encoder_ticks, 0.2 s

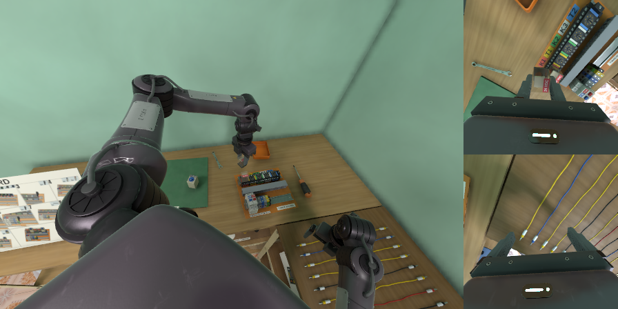R joints 0 -3 -15 102 -11 -103 26, 432 -102 60, 0 0 -100, 0 -100 0, 110. L joints 95 57 -111 89 -72 2 -66, 498 344 143, 0 0 -100, -16 -99 0, 34. Torso joints 806. Base. Head 43 48. Camera 113 56 715, 49 45 -75, 68 -73 0
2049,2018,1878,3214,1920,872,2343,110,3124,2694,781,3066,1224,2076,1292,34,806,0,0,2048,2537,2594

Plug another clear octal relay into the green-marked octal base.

2048,2018,1878,3214,1920,872,2343,110,3117,2594,782,3018,1229,2094,1182,0,806,0,0,2048,2537,2595
